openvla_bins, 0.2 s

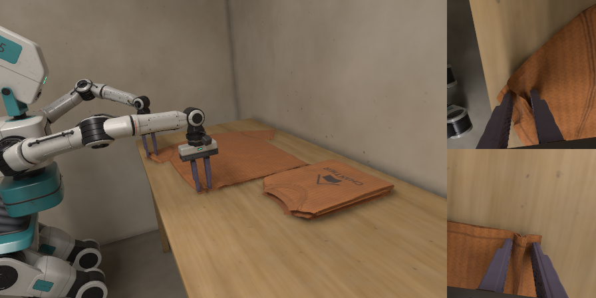R -71 136 1082, 11 94 32, -93 22 -31, 31. L -357 26 1495, 11 94 32, 93 -22 30, 29. Base. Camera 1284, -10 -94 -32

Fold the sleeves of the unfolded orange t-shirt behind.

128 128 128 128 128 128 62 128 128 128 128 128 128 61 128 128 128
